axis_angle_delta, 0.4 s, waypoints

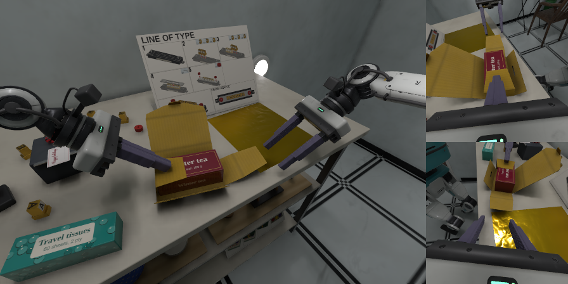R 521 -168 38, -20 68 -71, 96 28 0, 71. L 449 117 70, 20 -69 -70, -96 -28 0, 0. Base. Camera 154 1 396, 76 1 -65, 1 -100 0

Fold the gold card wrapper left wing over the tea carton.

right position: 0.0 0.0 0.0; rotation: -0.52 -0.73 -0.44 0.1; gripper: 0.0
left position: -0.1 0.1 -0.5; rotation: 0.75 0.54 0.38 1.3; gripper: 0.1
base: 0.0 0.0 0.0
